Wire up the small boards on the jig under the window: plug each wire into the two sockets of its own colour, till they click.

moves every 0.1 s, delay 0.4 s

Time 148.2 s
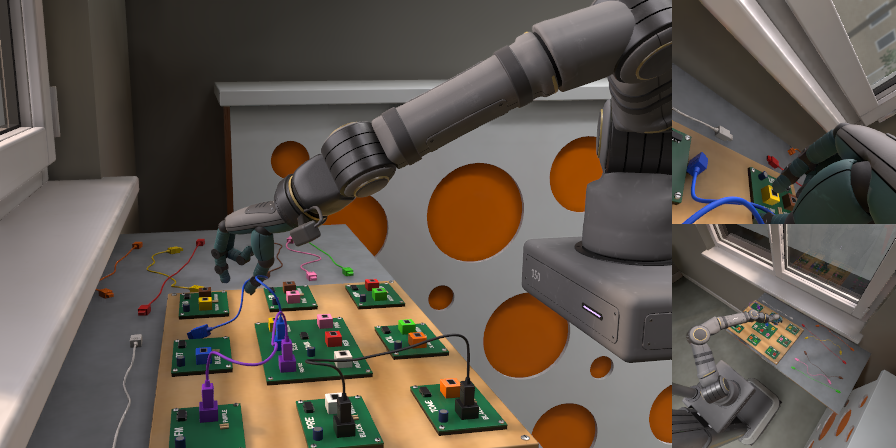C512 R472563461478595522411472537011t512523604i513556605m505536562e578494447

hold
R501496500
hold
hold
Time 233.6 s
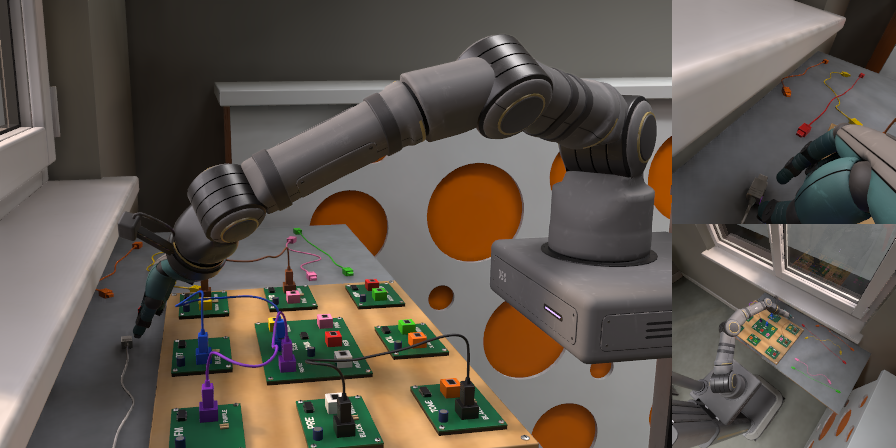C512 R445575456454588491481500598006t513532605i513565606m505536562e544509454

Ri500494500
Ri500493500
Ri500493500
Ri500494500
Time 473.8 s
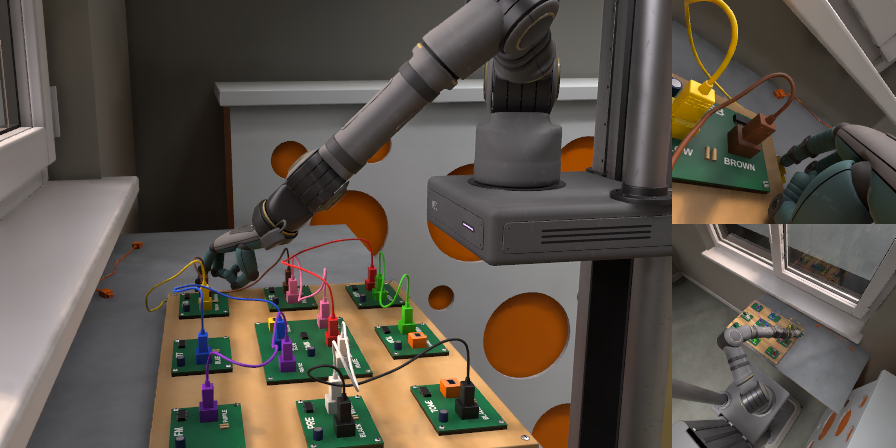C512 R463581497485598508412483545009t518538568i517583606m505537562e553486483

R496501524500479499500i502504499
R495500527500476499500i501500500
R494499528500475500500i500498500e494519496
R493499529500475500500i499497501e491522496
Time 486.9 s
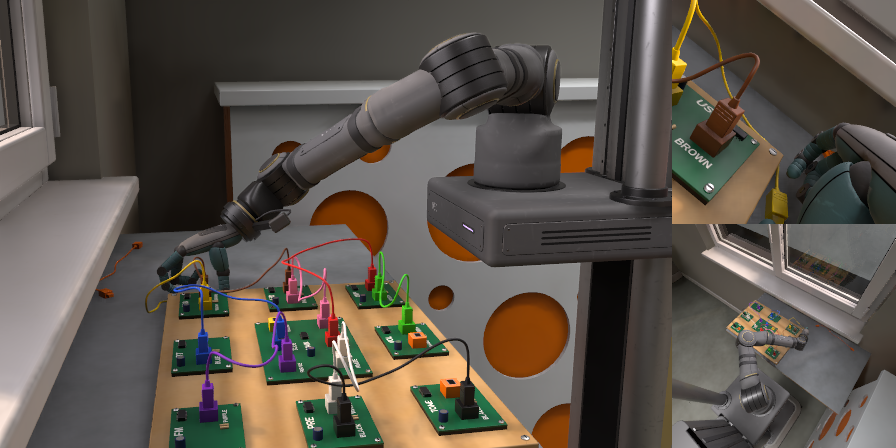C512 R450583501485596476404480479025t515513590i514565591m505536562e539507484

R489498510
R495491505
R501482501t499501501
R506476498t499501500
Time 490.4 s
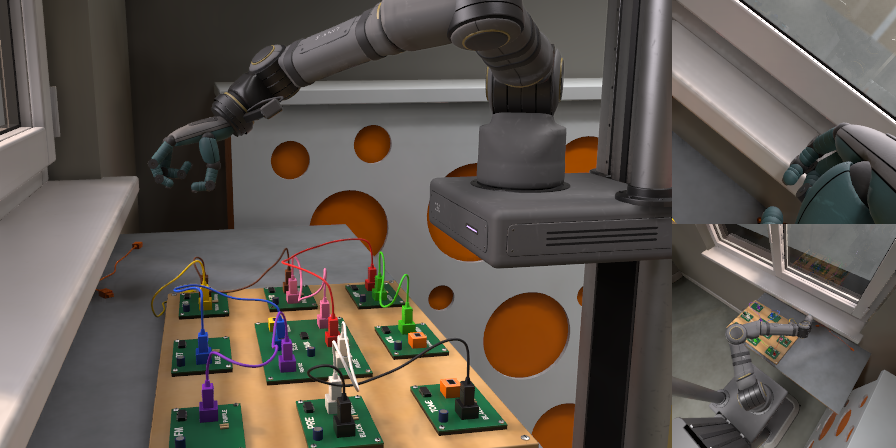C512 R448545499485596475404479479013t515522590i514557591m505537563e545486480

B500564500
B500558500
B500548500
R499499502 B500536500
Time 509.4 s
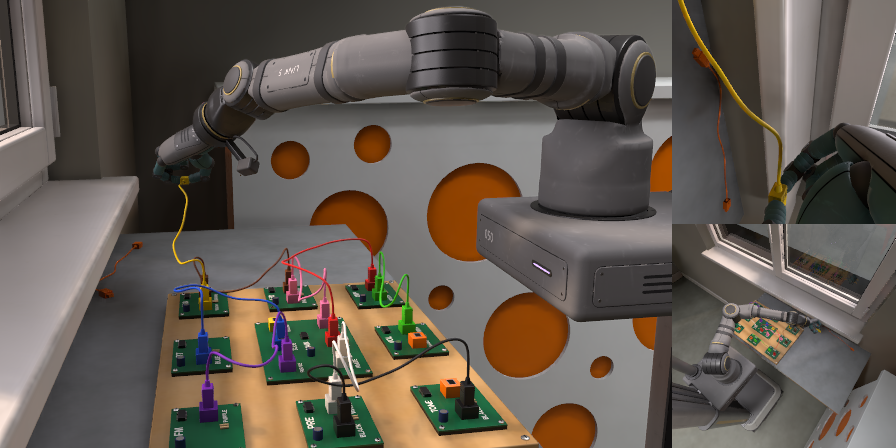C512 R444545525492568573401500488003t515527590i516548592m506537553e530501442

B498516500
B496530500
B494541500
B492552500
B491560500
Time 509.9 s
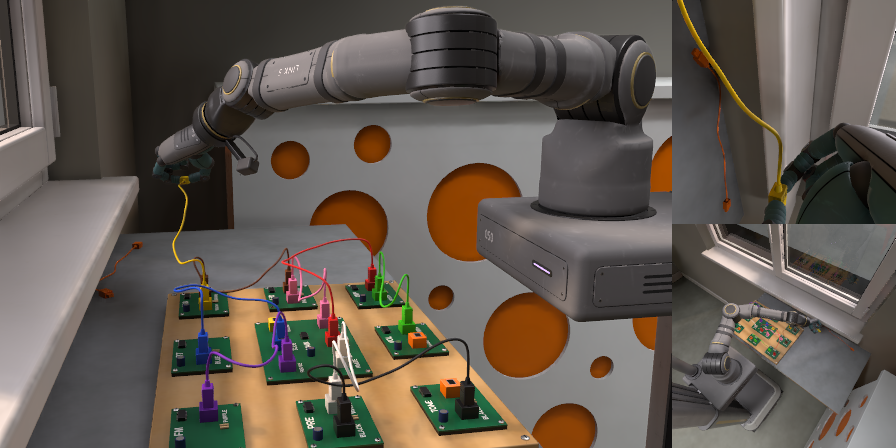C512 R444545524492569572401500489003t515527590i516548592m506537553e530501442

B490566500
B489570500
B489571500
B490570499
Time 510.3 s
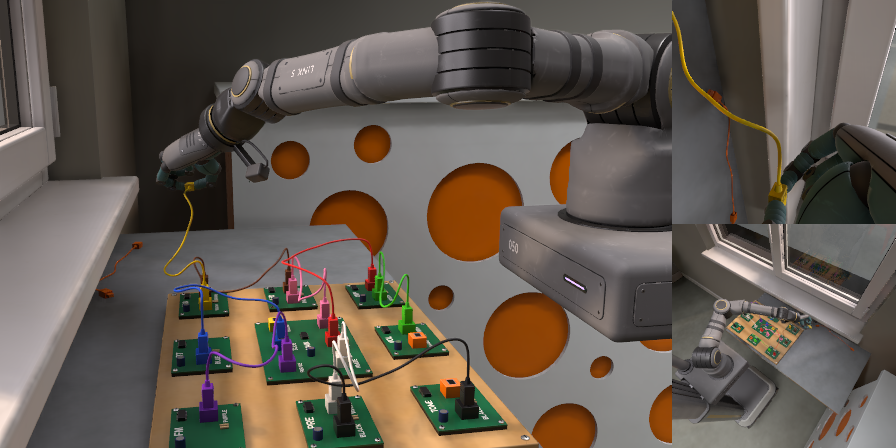C512 R450545508492568572401500489003t515527590i516548592m506537553e534501428

B490566499
B491561500
B492553500
B494543500
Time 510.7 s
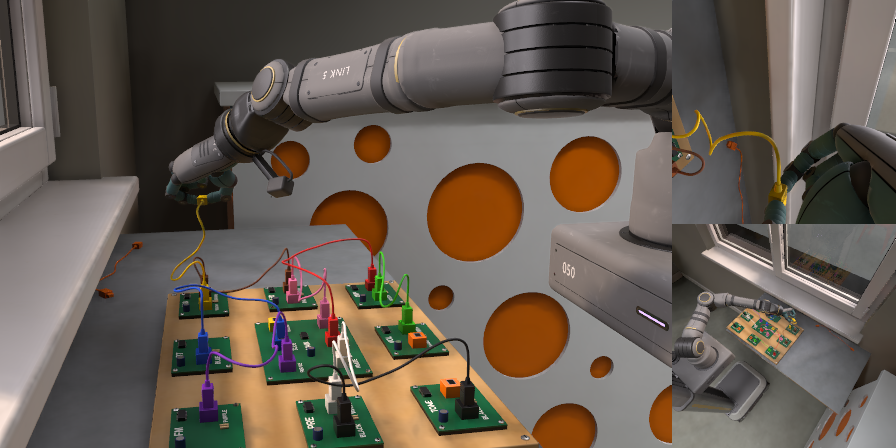C512 R459545481492568573401500489003t515527590i516548592m506537553e543501402

B495531500
B497518500
hold
hold
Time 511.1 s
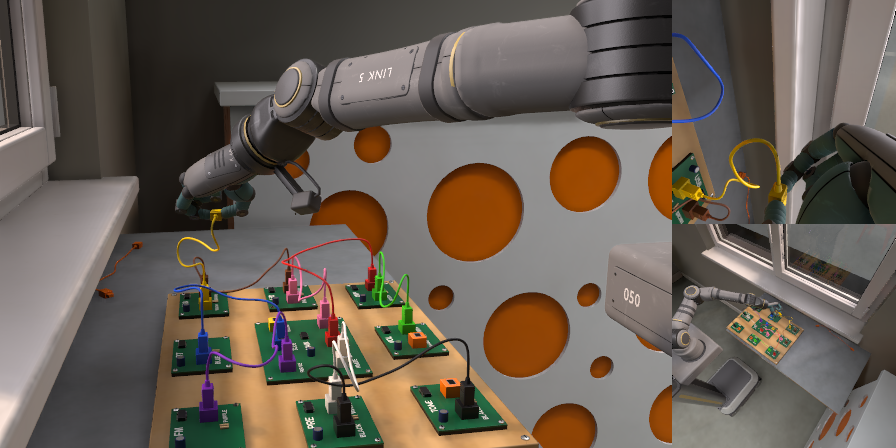C512 R467545459492568573401500489003t515527590i516548592m506537553e551501379

hold
hold
hold
hold
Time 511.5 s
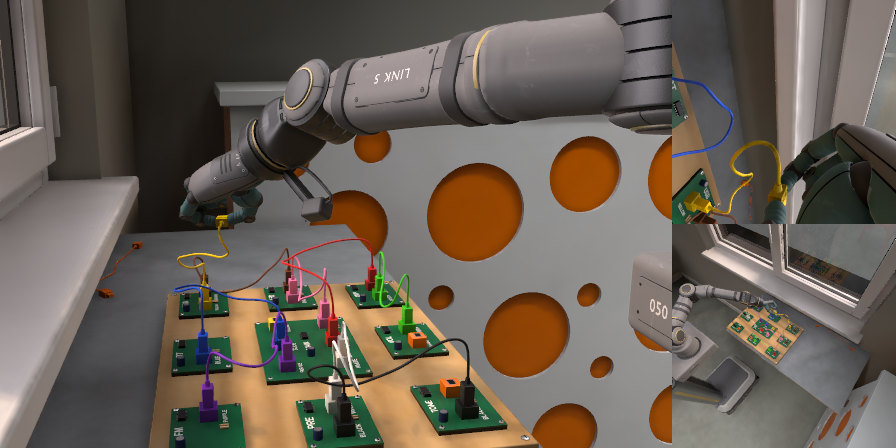C512 R469545453492568573401500489003t515527590i516548592m506537553e554501370

hold
R506500503499501501500
R512501506498502502500
R515501508494505505500
R515502508490509508500
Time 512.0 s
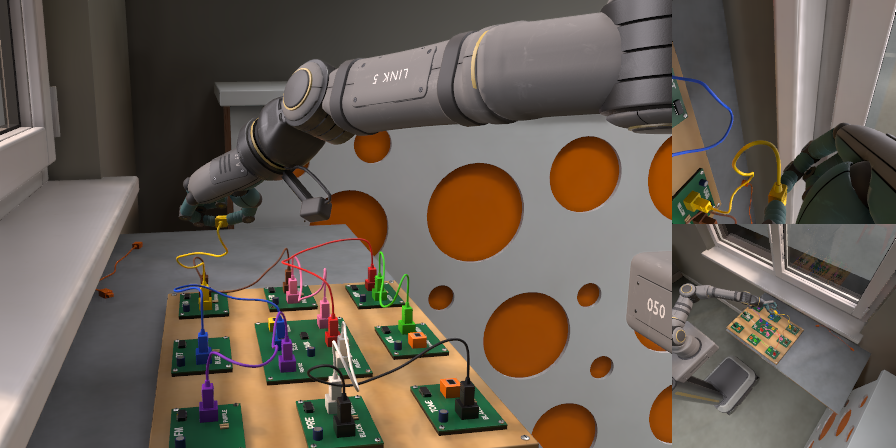C512 R469545453492568573401500489003t515527590i516548592m506537553e554501370

R512502507486512511500
R510503506484514512500
R508503506483514513500
R507504506483515514500e499493503
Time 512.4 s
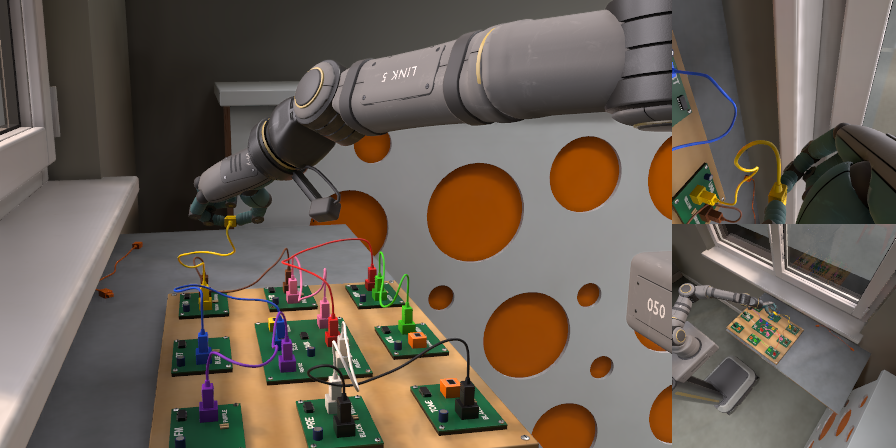C512 R472545455492570571400497491003t515527590i516548592m506537553e555500370

R506505505483515514500
R506506504483515514500
R505506504483515514500
R505507504483514514500
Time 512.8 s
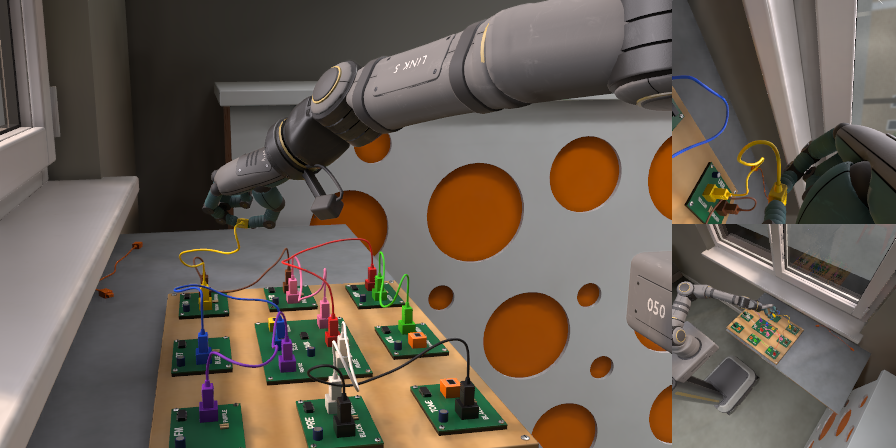C512 R475547456491580560401484507003t515527590i516548592m506537553e555497370

R504507504483514513500
R504507504483514513500
R503507503483515513500
R502508503483515514500
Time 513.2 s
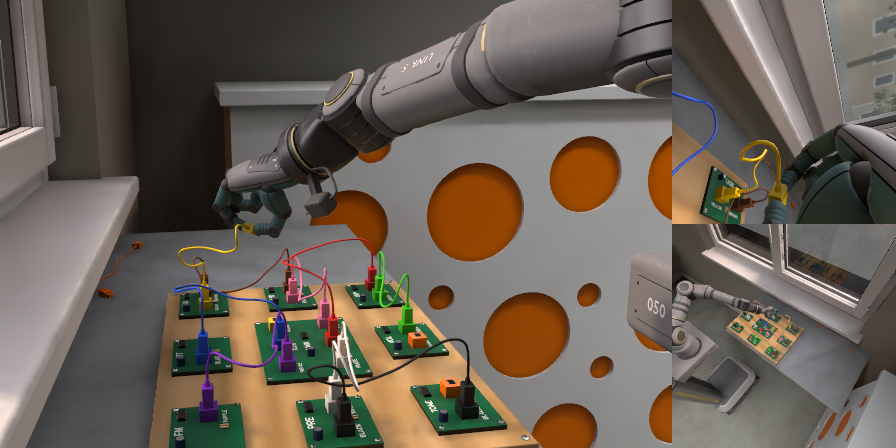C512 R476549457487588546407473525003t515527590i516548592m506537553e555495371

R502508503483515514500
R502509503483514514500e497499505
R502509502483514514500e498499504
R502509502483514514500e498500503
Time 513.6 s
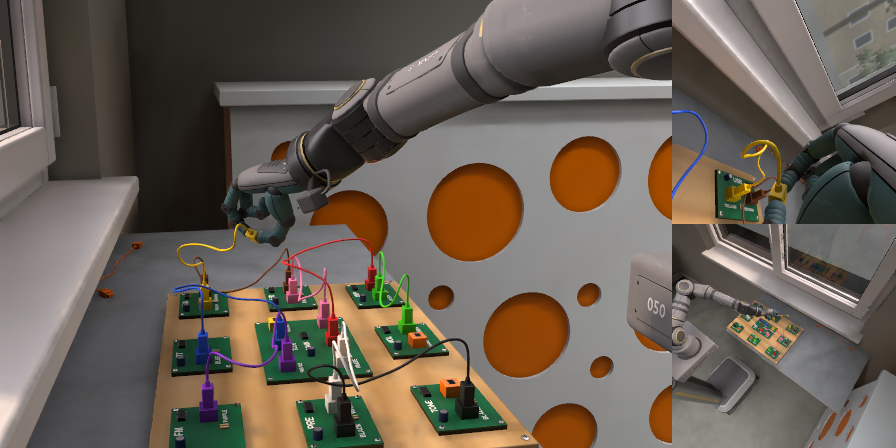C512 R477551457481592533417467544003t515527590i516548592m506537553e554492373

R501509502483515514500e498498504
R501508502483515513500e497498505
R501509502483515513500e497498505
R502509502483515513500
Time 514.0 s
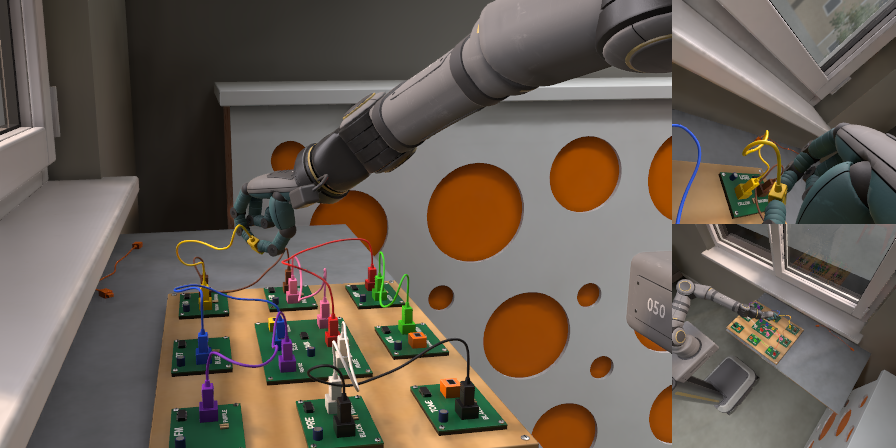C512 R478554457471594520430465562003t515527590i516548592m506537553e554491375

R502509502483514514500
R502510502483514514500
R502509502483514514500
R502510501483515514500
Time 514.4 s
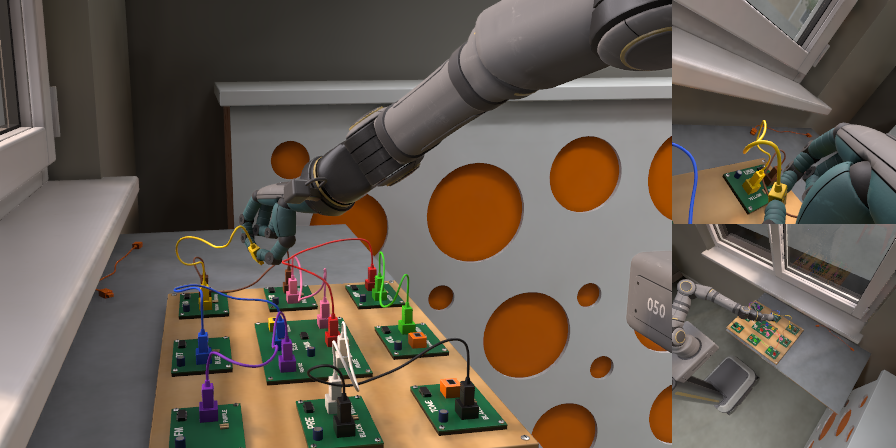C512 R478556457460591509445469578003t515527590i516548592m506537553e553490376

R501510501483515514500
R501511501483515513500
R502514501484514513500
R503518501485512511500
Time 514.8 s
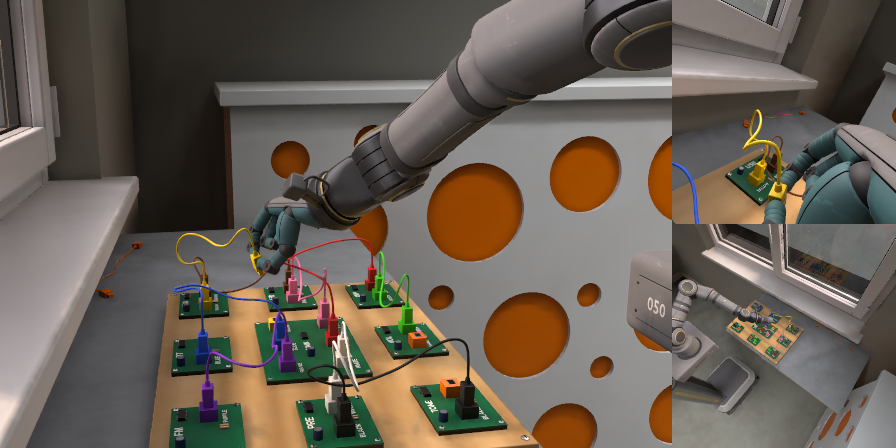C512 R478559458448585500462477589003t515527590i516548592m506537553e552490377

R507522501490509508500
R511524502494505505500i500495498m500500501e497522496
R514521503e498521495
R514515503e500518493
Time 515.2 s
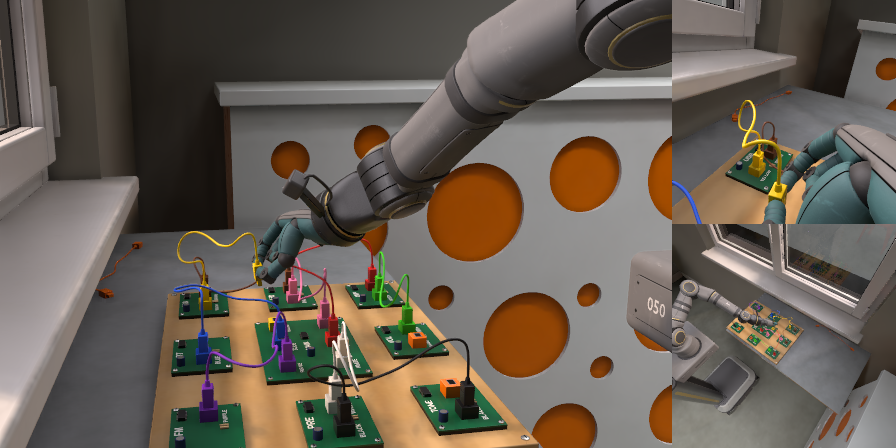C512 R478562458436577494479489597003t515527590i516548592m506537553e551490379

R510508503
R506504502
hold
hold
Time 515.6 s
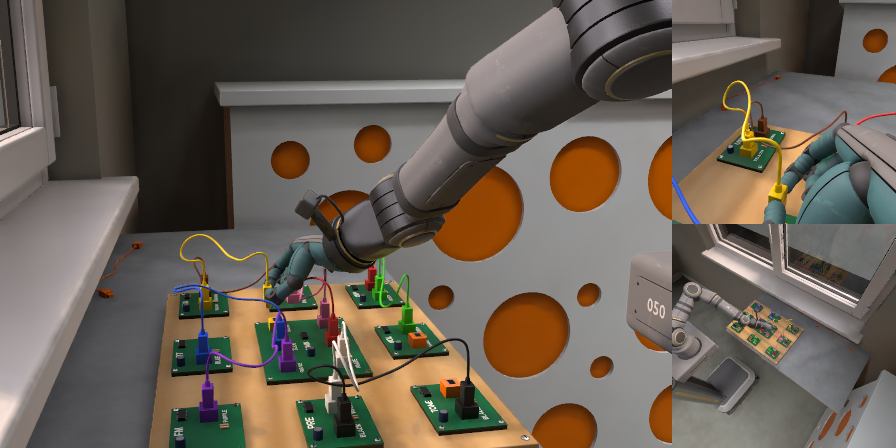C512 R481569458431572493485495599004t515527590i515548592m506537553e550495378

hold
R499501499501499500500
R499502498502498501500
R498503498503498501500
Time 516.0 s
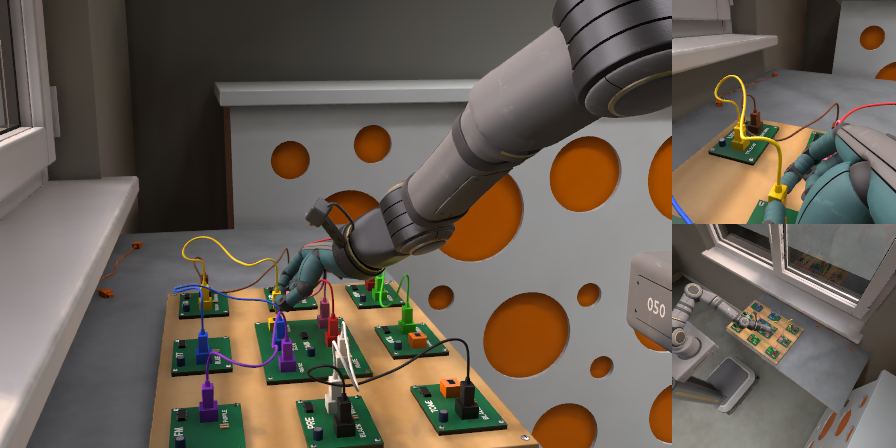C512 R483571459431572493485495599004t515526590i515548592m506537554e550498377

R498503498503498502500
R499503499
R499503499502499501500
R500503500
R500503500
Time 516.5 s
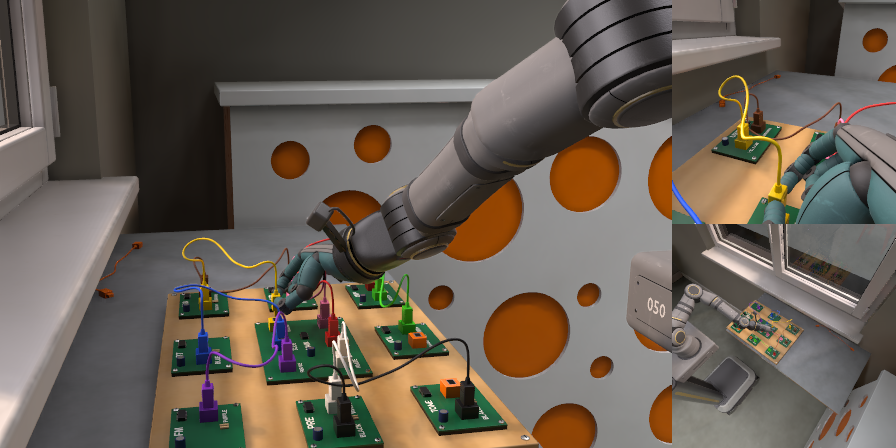C512 R482571458431572493483493598004t515526590i515548592m506537554e550499376

R500503501
hold
hold
Rt500505498i501495498
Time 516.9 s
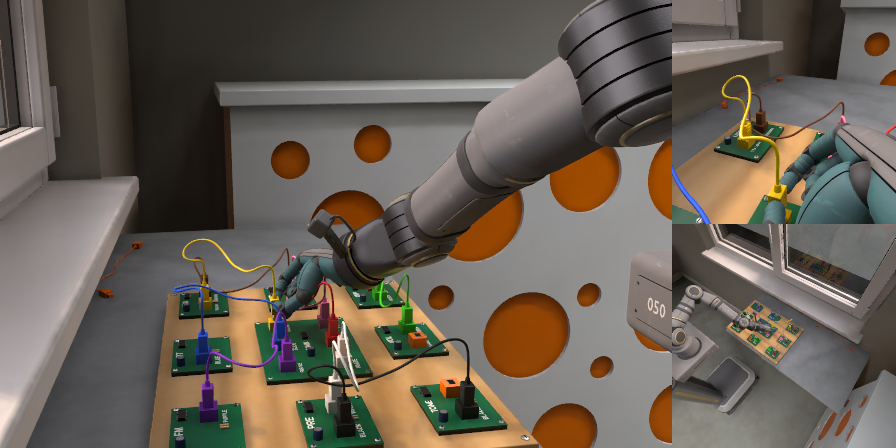C512 R482572458430571494482491598004t515526590i515548592m506537554e551502375

Rt500507498i501494497m500500499
Rt500508497i501493496
Rt501510496i502491495
Rt502516492i503486491m500500501
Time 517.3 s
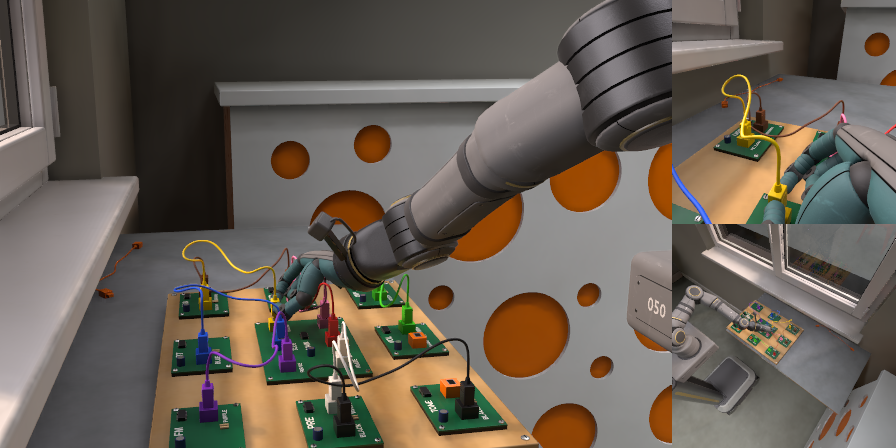C512 R482572458430571494482491598004t515526590i515548592m506537554e551503375

Rt502521488i504482487
R500502501501498500500i504481487
R499503501503497500500m500501499
R499505501504496501500i504481486
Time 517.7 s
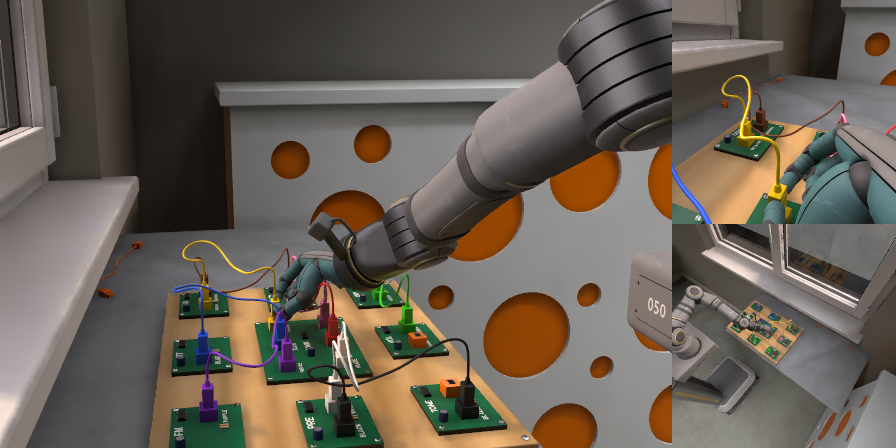C512 R482573458430571494482491598003t515527590i516548592m506537553e551503375

R499506500504495501500t503522487
R499507501504495501500
R499507501504496500500
R499508501503497500500
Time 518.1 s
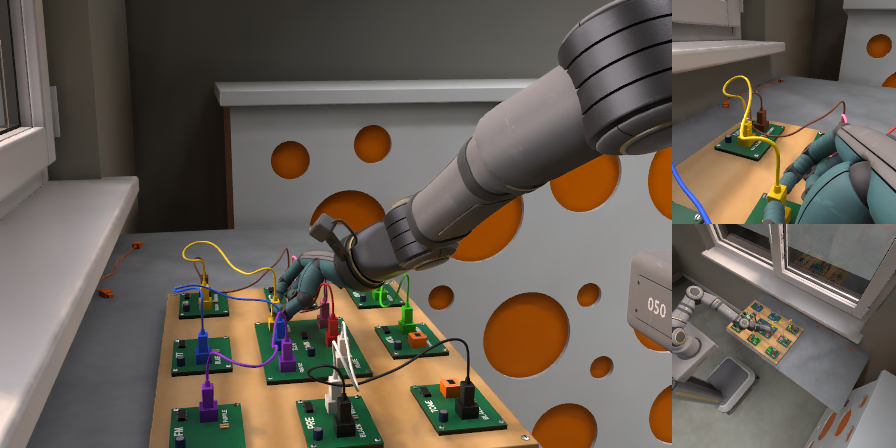C512 R482573458430572494481489598003t515527591i515547592m506538553e551504375

R499508500
R499509501
R499509501
R499510500
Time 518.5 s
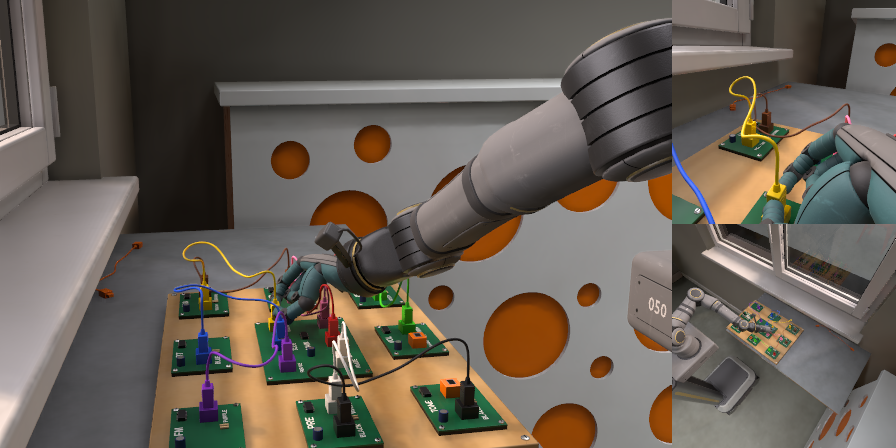C512 R482574458430571494476485596004t516527591i516547592m506538553e551508374

R499511500
R499513500
R498513500
R498513500
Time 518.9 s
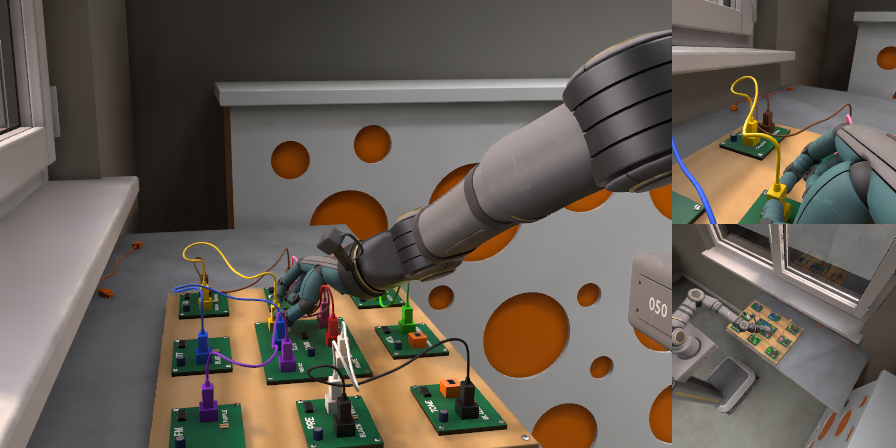C512 R482574458430571494475484596004t516527591i516548592m506538553e551510374

hold
hold
R499505499
R500500498500500500500t499516492i503485490m500499502
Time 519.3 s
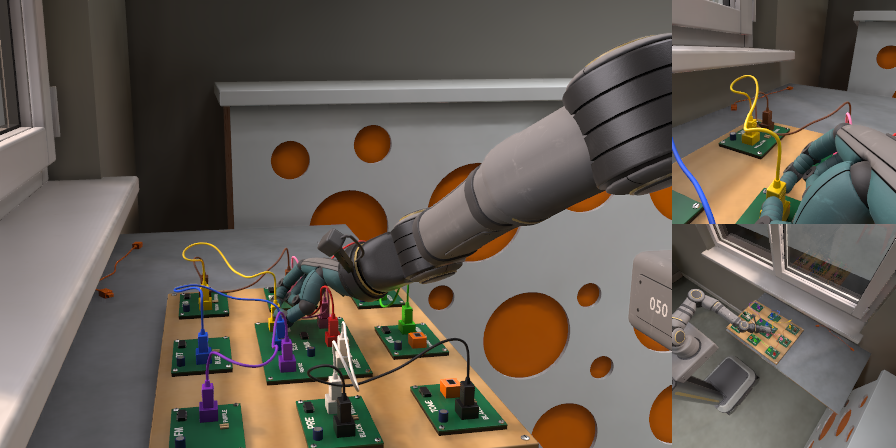C512 R483575458430571494476484596004t518527590i516548592m506538553e551510374

R500498498t497506498i500496497m500500505e503501496
Rt496499500i499505499m500499508
Rt497497500i500506499m500500505
R501499499t497496501i499505500
R503496500t499497501m500499503
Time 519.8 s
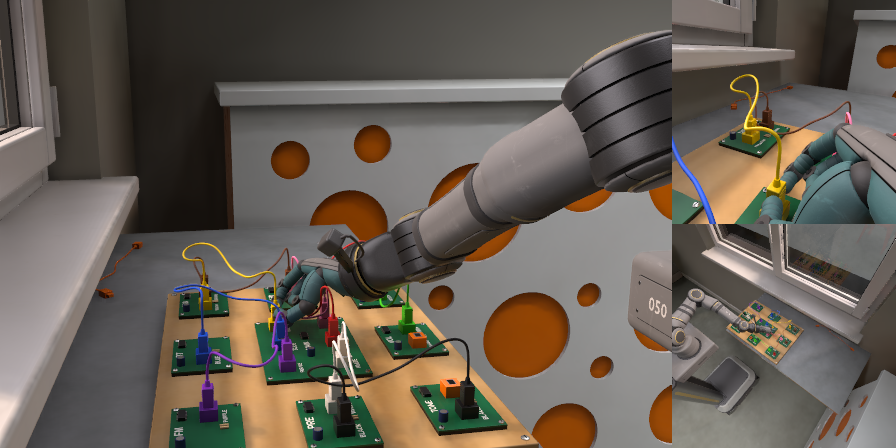C512 R483575458430571494476484596003t518527590i515548592m506538554e551510374

R506491501t500499500i500500501
R511484501i500499500
R514479502
R515477502
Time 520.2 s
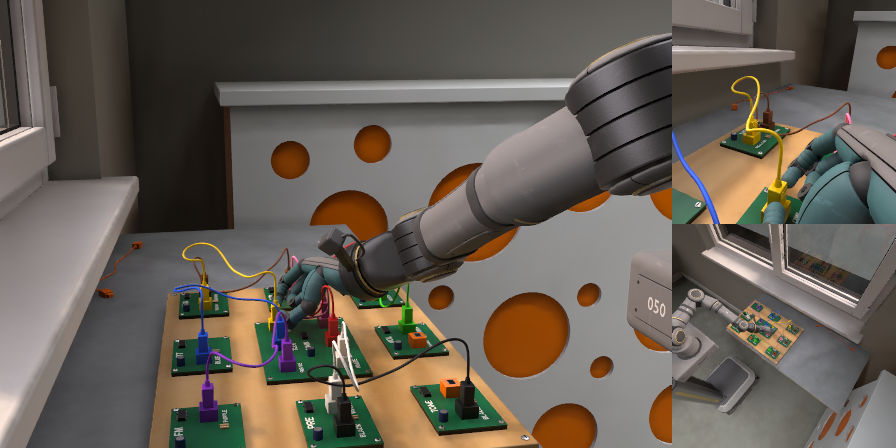C512 R483574457430571494475484596008t514525590i515554591m506537560e552510373

R513479501
R509485501
R505492501
hold
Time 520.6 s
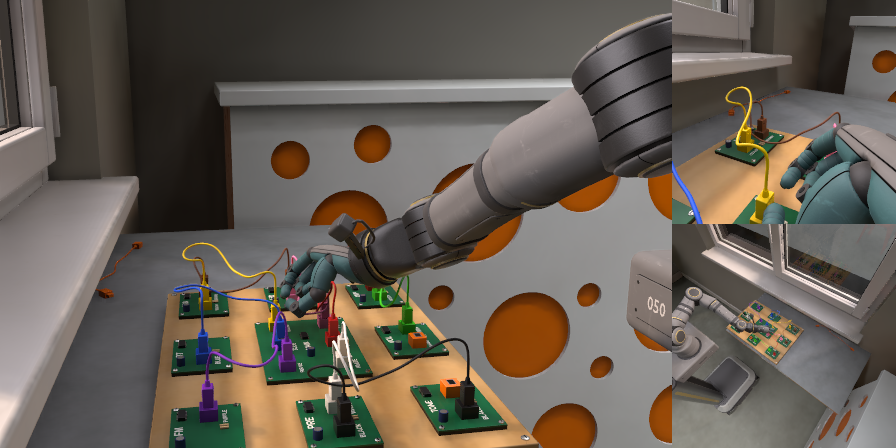C512 R486570458430571494476484596008t514524590i515554592m506536562e553507372

hold
hold
R500493500e502496498
R500484500e503487499
